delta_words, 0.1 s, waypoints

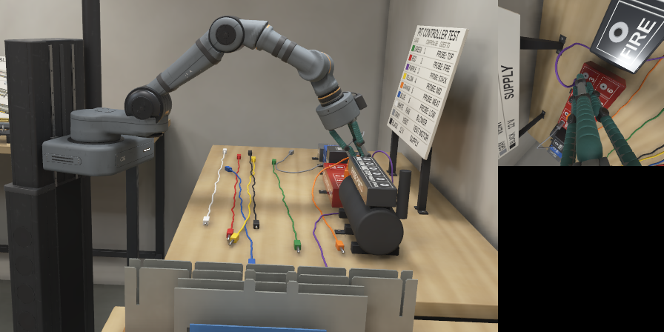R 322 377 1605, 50 86 4, -37 26 -89, 16. Base. Camera 1347, 1 23 97, 100 -3 0

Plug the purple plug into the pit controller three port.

R down 7 near 1 tipaway 1 cw 1 close 16 B500500500
